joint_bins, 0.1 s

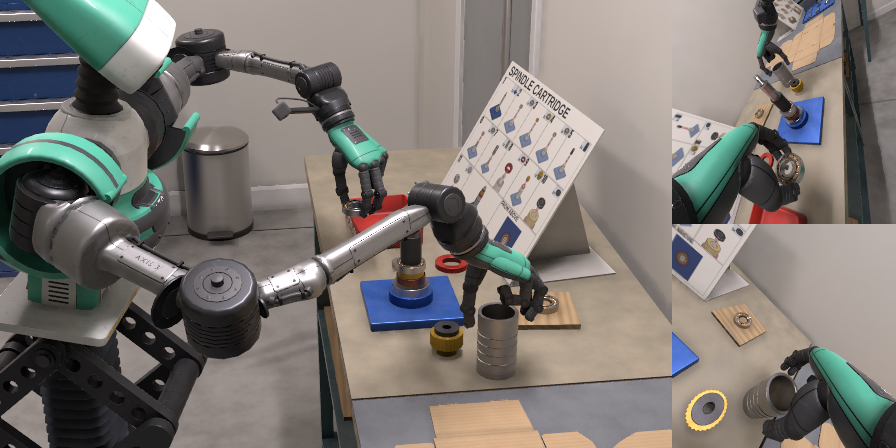R joints 81 32 -66 80 -120 68 -158, 648 -97 93, 0 0 -100, 92 39 0, 74, tips 15 2 124, 23 92 126, 6 92 126, -10 40 66, -21 40 59. L joints 121 88 -108 133 91 -56 6, 411 221 123, 1 0 -100, -76 65 -1, 39, tips 15 -19 124, 25 -73 126, 6 -72 125, -10 -42 56, -22 -42 51. Torso joints 232. Camera 600 -1528 875, -12 91 -41, 99 12 -2

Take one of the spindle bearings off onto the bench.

128 128 128 128 128 128 128 197 128 128 128 128 128 128 128 128 128 128 128 128 128 128 128 119 129 123 127 122 139 121 63 128 128 128 128 128 128 128 128 128 128 128 128 128 128 128 128
